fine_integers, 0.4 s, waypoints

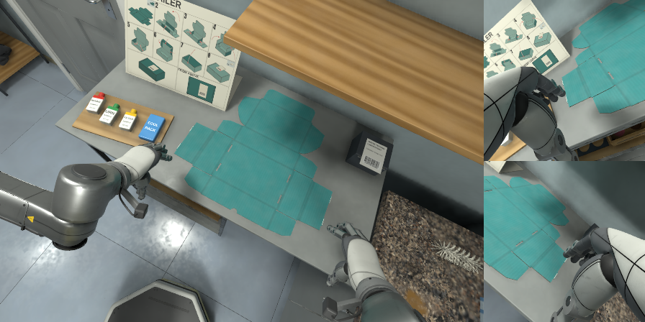R 550 -397 178, 2 1 -100, 100 2 2, 104, tips 9 -10 133, 25 112 135, 7 112 135, -11 112 131. L 597 82 143, 2 -1 -100, -100 3 -2, 104, tips 9 10 133, 25 -112 135, 6 -112 135, -11 -112 131. Base. Camera 452 -132 738, 41 2 -91, 31 -94 12
54978,-39660,17787,21961,22333,313,10370,881,-958,13320,2488,11169,13511,653,11205,13531,-1138,11238,13136,59707,8237,14346,-21752,22524,-268,10370,882,952,13321,2486,-11179,13507,648,-11203,13528,-1133,-11249,13131,0,0,0

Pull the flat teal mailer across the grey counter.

64561,-39605,15339,19851,23007,2140,7632,1170,548,13425,2476,9611,13514,649,9514,13530,-1133,9636,13133,70229,6360,13333,-18396,24420,-2370,7633,1170,-549,13325,2477,-9565,13509,648,-9583,13526,-1131,-9647,13129,-10,6,-3
